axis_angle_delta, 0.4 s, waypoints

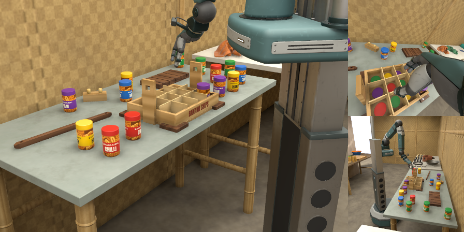R 252 -381 220, 33 -1 -94, -2 -100 0, 61, tips 15 9 125, 21 85 125, 4 84 125. Base. Camera 439 1033 572, -12 -92 -37, -99 13 -1

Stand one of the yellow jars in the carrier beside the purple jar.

position: 10.6 7.4 1.2; rotation: -0.04 0.24 0.97 25.3; gripper: 6.1; thumb: 0.0 0.0 0.0; index: 0.0 0.0 0.0; middle: 0.0 0.0 0.0
base: 0.0 0.0 0.0
